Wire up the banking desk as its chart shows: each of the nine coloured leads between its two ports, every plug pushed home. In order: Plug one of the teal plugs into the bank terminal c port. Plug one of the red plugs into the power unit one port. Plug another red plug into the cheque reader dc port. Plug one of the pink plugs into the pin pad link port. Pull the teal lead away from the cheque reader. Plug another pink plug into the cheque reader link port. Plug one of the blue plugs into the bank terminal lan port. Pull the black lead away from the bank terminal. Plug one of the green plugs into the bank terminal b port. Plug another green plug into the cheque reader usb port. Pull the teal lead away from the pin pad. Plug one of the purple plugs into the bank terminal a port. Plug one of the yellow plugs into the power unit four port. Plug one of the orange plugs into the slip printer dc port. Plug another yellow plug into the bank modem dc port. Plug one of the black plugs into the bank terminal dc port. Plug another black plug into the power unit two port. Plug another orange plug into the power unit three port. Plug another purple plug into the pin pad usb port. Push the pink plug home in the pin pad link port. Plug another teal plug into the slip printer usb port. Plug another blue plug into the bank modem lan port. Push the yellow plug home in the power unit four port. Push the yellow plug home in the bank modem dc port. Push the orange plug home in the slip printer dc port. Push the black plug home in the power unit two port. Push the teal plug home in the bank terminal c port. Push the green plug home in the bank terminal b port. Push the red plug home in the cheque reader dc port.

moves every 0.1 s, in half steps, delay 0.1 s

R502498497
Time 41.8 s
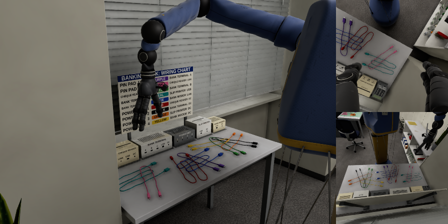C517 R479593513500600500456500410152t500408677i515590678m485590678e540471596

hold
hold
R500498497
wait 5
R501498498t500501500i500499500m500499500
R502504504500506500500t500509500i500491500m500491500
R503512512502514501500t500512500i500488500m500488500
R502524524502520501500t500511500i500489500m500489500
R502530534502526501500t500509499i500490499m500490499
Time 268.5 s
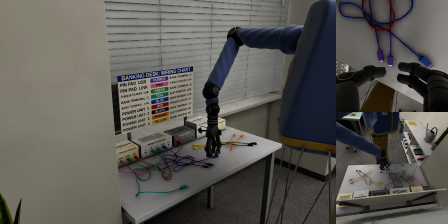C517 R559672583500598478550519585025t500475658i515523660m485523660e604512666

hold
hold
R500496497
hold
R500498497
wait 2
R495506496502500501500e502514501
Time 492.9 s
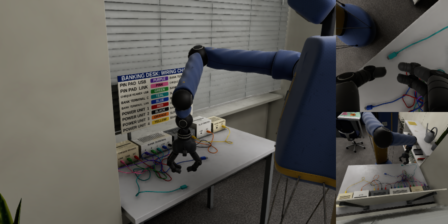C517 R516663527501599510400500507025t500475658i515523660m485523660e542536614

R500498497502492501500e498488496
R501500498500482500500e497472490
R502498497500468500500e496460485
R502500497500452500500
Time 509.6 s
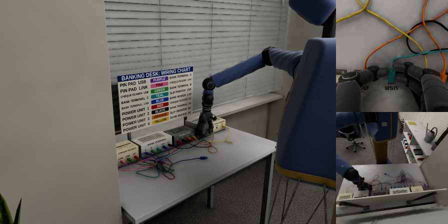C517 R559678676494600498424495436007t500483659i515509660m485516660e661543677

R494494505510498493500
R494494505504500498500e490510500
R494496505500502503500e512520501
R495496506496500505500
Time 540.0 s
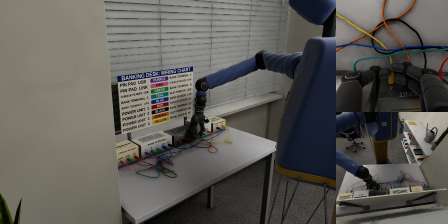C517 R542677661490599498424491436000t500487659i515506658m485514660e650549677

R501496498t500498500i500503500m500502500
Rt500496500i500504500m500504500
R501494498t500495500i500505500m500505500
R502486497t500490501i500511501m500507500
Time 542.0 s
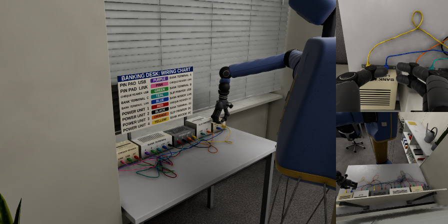C517 R591663699494600502423497436019t500478659i515520660m485521660e697547672

R550518540
R532518531
R515518526501502498500
R500514517
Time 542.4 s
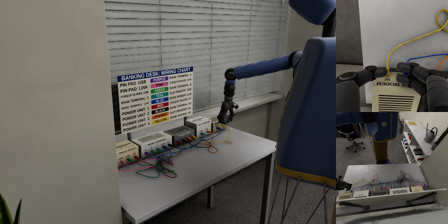C517 R602668708496600503424499436019t500478659i515520660m485521660e703548670

R496510509
hold
hold
hold
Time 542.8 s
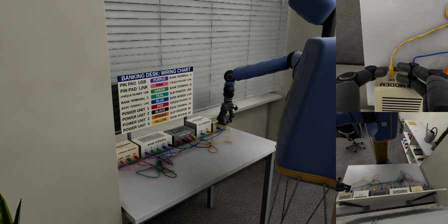C517 R602671712497600503423500436019t500478659i515520660m485521660e701549671

R500496497
hold
hold
hold
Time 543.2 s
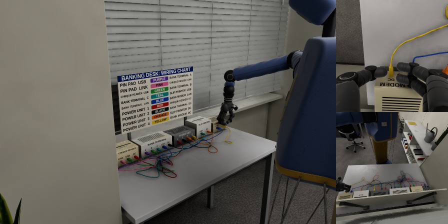C517 R602671712497600504423500436019t500478659i515520660m485521660e701549671

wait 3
R500494497
hold
R501496496
hold
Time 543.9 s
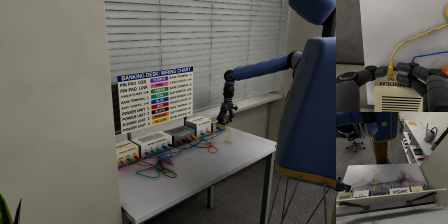C517 R602670712497600504423500436019t500478659i515520660m485521660e701548671

Re500512500
R502504497
R505514496
R505520496
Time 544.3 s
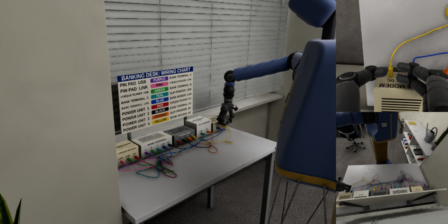C517 R602671711496600504423500436019t500478659i515520660m485521660e702550671

R505522494
R501518496
R500512497
hold
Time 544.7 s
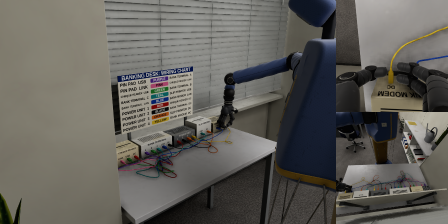C517 R603677711497600504423500436019t500478659i515520660m485521660e701551671

hold
Rt500504500i500496501m500496501
Rt500505500
Rt500505500i500495500m500495500
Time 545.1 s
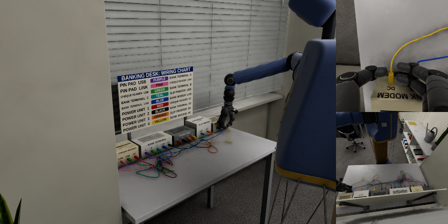C517 R603677711497600504423500436016t500480659i515518660m485519660e701551671

Rt500504500i500494500m500494500
Rt500503500i500494500m500494500
Rt500500499i500495500m500495500
Rt500498499i500494499m500500499
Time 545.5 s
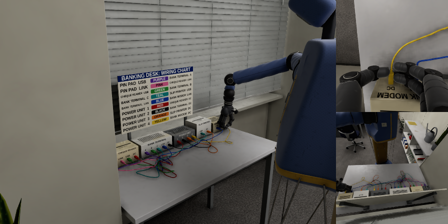C517 R603677711497600504423500436007t500484659i515512661m485514661e701551671

Rt500501498i500499499m500498498
Rt500505498i500498498m500496497
Rt500507497i500497498m500493497
Rt500507497i500497498
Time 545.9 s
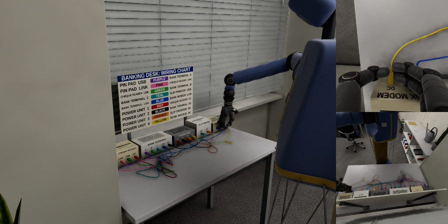C517 R603677711497600504423500436005t500484658i515509659m485514660e701551671

R498494499t500507497i500496499m500492497
R496494502
R494494505t500507496i500497498m500492497
R492494507t500508496i500497498
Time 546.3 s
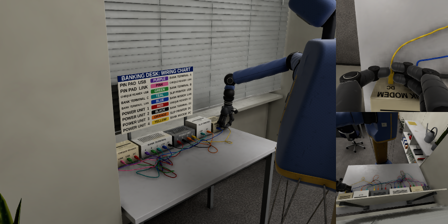C517 R603677711497600504423500436002t500485659i515507659m485513660e700551671

Ri500497498
R494496505
hold
hold
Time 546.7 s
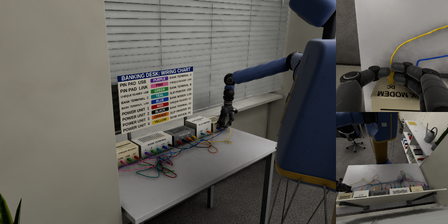C517 R602677711497600504423500436002t500485659i515507658m485513661e700551671

R496496502
R498496499t500504497i500501500m500495498
R500496497t500498499i500508501m500502499
R500496497t500493500i500513502m500507500
R500496497t500493500i500513501m500508500
R502494497t500493501i500508501
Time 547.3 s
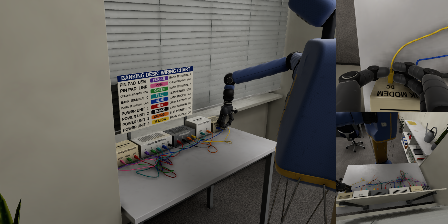C517 R602677711496600504423500436008t500483658i515513659m485515660e700551671

R504486495t500497500
R505476494t500499500m500501500
R504472488t500501500
R500470480t500501500
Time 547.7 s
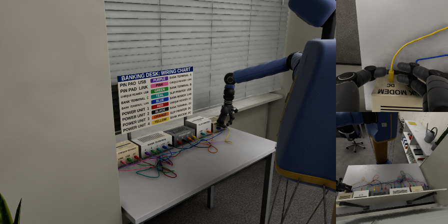C517 R603675711496600504423500436021t500477659i515520660m485521660e701551671

R483468470
R462464457
R436466442
R422470431
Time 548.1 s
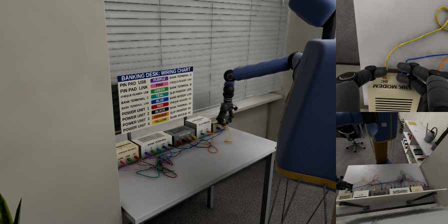C517 R599668705496600504423500436020t500478659i515520660m485521660e701550671

R418482429e433492520
R423492432e432490517
R434502441
R446510452
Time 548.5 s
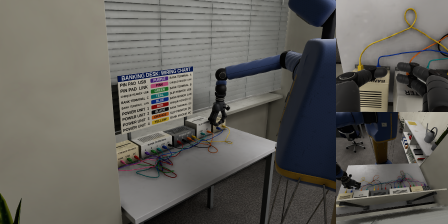C517 R582665691497600504423500436020t500478659i515520660m485521660e688548675

R456516469
R466520485
R481516498
R490510503
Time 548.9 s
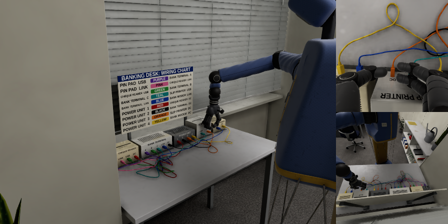C517 R572669684497600504423500436020t500478659i515521660m485521660e678549676

hold
R501498498
R501496498
hold
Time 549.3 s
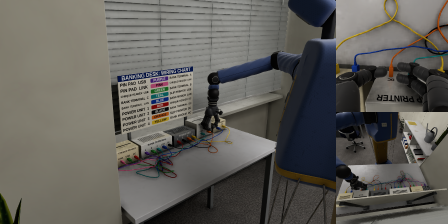C517 R571670685497600504423500436020t500478659i515521660m485521660e676549677

hold
R504506495
R505514494
R505520494
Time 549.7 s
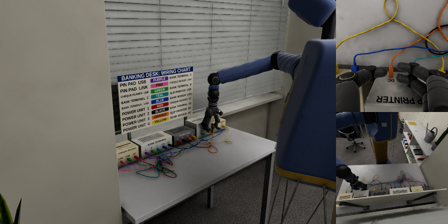C517 R571672685497600504423500436020t500478659i515521660m485521660e676550676

R504520495
R502516497
R500512497
hold
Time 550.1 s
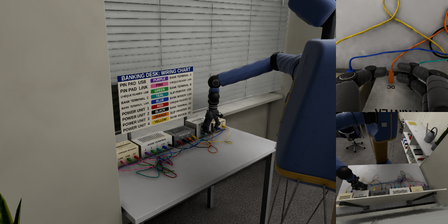C517 R571676684497600504423500436020t500478659i515521660m485521660e675551677

hold
R501496498t500504500i500496500m500495500
Rt500505500i500495500
Ri500495500m500495500
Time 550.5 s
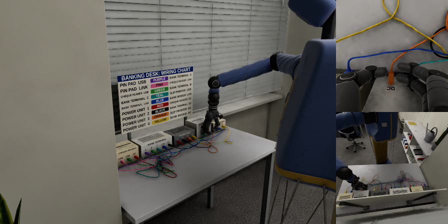C517 R571677684497600504423500436017t500480659i515519660m485519660e675551677

Rt500504500i500495500m500495500
Rt500503500i500495500m500495500
Rt500503500i500495500m500495500
Rt500504500i500495500m500500499
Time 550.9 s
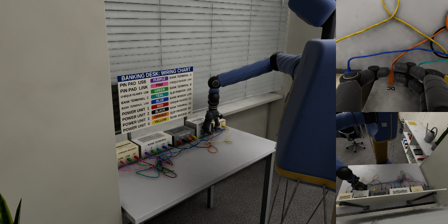C517 R571677684497600504423500436007t500484659i515513660m485514661e675551677

Rt500499500i500495500
Rt500500499i500499499m500497498
Rt500503497i500498498m500493498
hold
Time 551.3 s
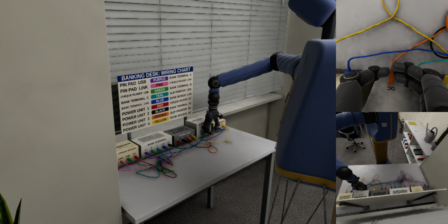C517 R571677684497600504423500436004t500485659i515509660m485514660e675551677

R497494500i500498499
R495494504
R494494505t500504498i500498499
R492496507t500505498i500498499m500494497
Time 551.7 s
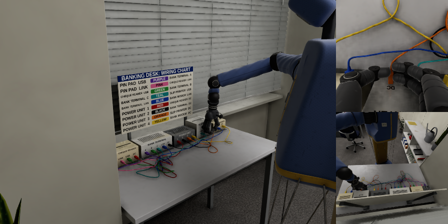C517 R571677685497600504423500436002t500486658i515508659m485513660e675551677

R492496507t500506497i500497499m500493497
Rt500506497
Rt500507496i500497498m500492496
hold
hold
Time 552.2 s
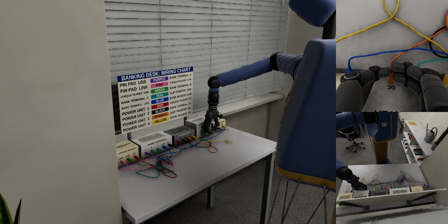C517 R571677685497600504423500436001t500486658i515507658m485513660e675551677

R495496504t500505497i500499499m500493497
R497496500t500500499i500505500m500499498
R498496499t500494501i500512502m500505500
R500496497t500492501i500513502m500508500
Rt500491502m500508500
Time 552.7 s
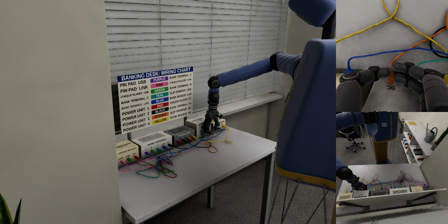C517 R571677685497600504423500436007t500484657i515513659m485515660e675552677

R501494498t500493501m500505500
R502486497t500498500m500502500
R504478495
R504474491t500501500
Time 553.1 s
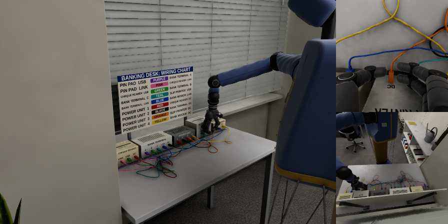C517 R571675685497600504423500436021t500477659i515520660m485521660e675551677

R502474484e502488501
R489474474
R471472466
R452472451499502502500
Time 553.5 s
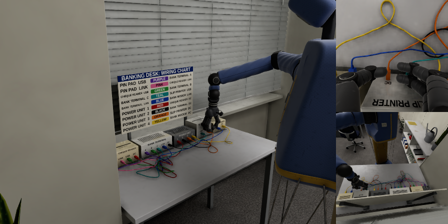C517 R570670681496600504423500436020t500478659i515520660m485521660e676549677

R434470441
R420474430499502502500
R412478421498502503500e416494502
R410486420498502503500e412496501
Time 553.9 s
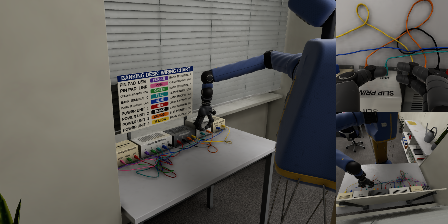C517 R554665668495600503422498438020t500478659i515520660m485521660e664548677

R415492424498502503500e412500497
R426500432496502502500e422504497
R434502441498502503500
R444508451498502503500
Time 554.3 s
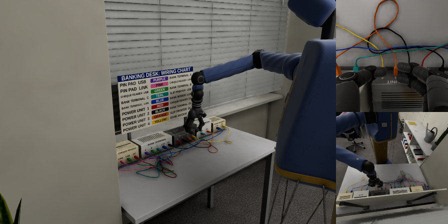C517 R537665653493600501421496439020t500478659i515520660m485521660e645547677

R453510460
R465514476
R473516492
R483514500
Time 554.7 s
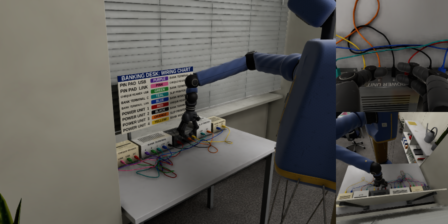C517 R527668646493600501421495440020t500478659i515520660m485521660e634549675

R492508504
R498502503
hold
hold
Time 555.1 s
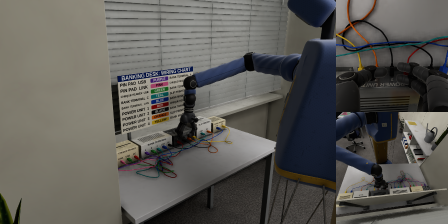C517 R525670647492600500421494439020t500478659i515520660m485521660e631551675

hold
R501496496500502500500
hold
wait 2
R501506496
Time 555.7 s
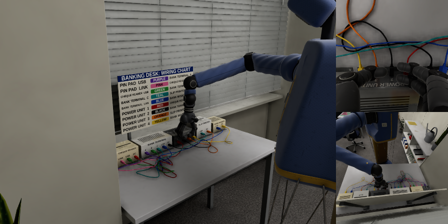C517 R525670647492600500420494440020t500478659i515520660m485521660e631551675

R503516492
R503522492
R502522494
R501518496
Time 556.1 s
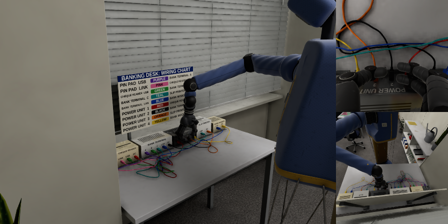C517 R526674646492600500420494440020t500478659i515520660m485521660e631552675

R500512497
R500504497
hold
Rt500504500i500495500m500496500
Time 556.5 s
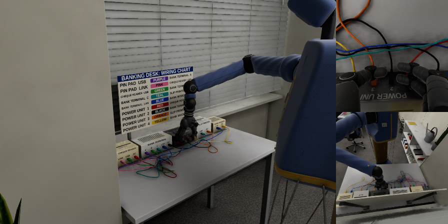C517 R526677646492600501420494440020t500478659i515520660m485521660e630554674

Rt500505500m500495500
Ri500495500m500495500
Rt500504500i500495500m500495500
Rt500503500i500495500m500495500
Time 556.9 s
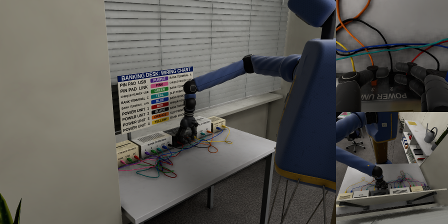C517 R526677646492600501420494440011t500482659i515516660m485516660e630554674

Rt500503500i500495500m500495500
Rt500504500i500494500m500500499
Rt500504500i500495500m500501500
Rt500504500
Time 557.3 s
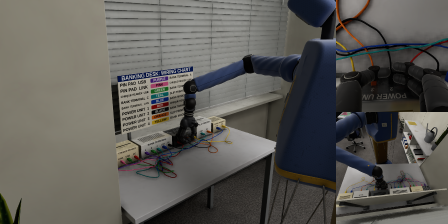C517 R525677646492600500420494440003t500486659i515509661m485514660e630554674

Rt500500499i500499499m500498499
Rt500501498i500499498m500495498
Rt500504496i500497497m500494497
Rm500494498
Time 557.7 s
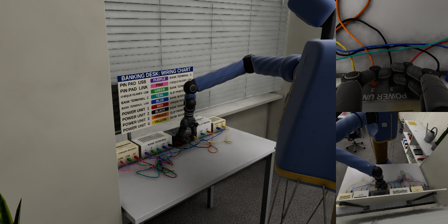C517 R526677646492600500420494440001t500487658i515507659m485514660e630554674

R499496502t500504498i500498500m500496499
R497494508t500502499i500500501
R494494508t500502499e496494499
R491496508t500503499m500495498
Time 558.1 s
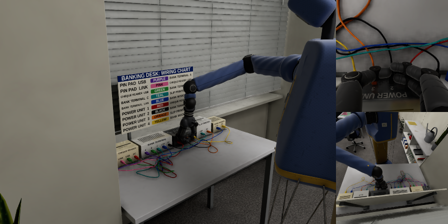C517 R525677647492600500420494440000t500488658i515505659m485514660e630554674

Rt500504498i500499499
Rm500494497
Rt500505498i500498499
Rt500506497i500498499m500493497
hold
Ri500498499m500492496
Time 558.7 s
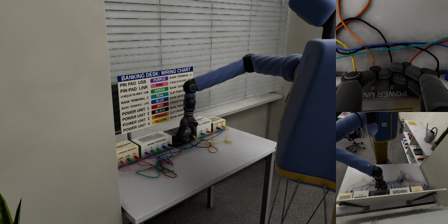C517 R525676647492600500420494440000t500488657i515503658m485514660e629553674

Rt500505498i500499500m500494498
R496498505t500502499m500498499
R498498503t500499500i500501500m500501500
R500498500t500497500i500503500m500502500
R500496497t500496500i500505500m500504500
Rt500495500i500506500m500505500
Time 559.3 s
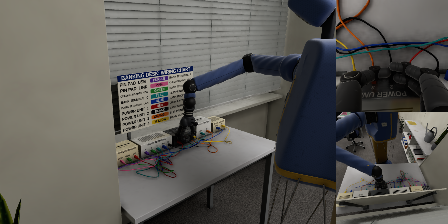C517 R525677647492600500420494440000t500487657i515504658m485515660e630553674

R501494498t500490501i500514501m500507499
R504486498t500489502i500513502m500503500
R505480496
R504476491t500499501
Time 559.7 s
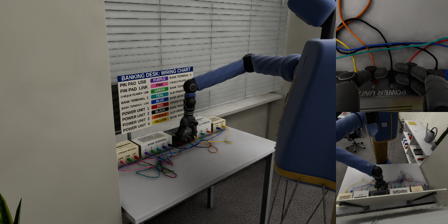C517 R525675647492600500420494440020t500477658i515517659m485521660e630553675

R500474483t500501500i500504501m500502500
R483472470t500501500
R464472458
R441474446
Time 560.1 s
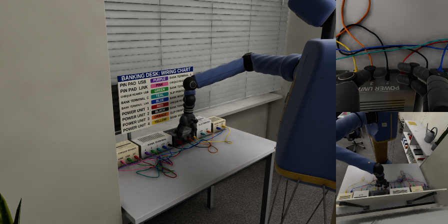C517 R523670642492600500420494440023t500476659i515521660m485522660e629551674

R426476435
R415478424e401492468
R412484421e396492462
R417490428e404500461
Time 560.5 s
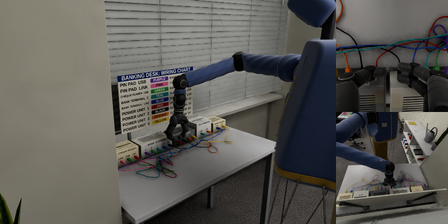C517 R506666628492600500420494440024t500476659i515522660m485523660e612550669

R426496435e419504462
R439504445
R451508456
R462516474
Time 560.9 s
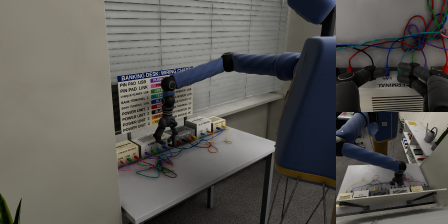C517 R491666616493600500420495440024t500476659i515522660m485523660e593549661

R470514490
R481514498
R492508504
R498502503
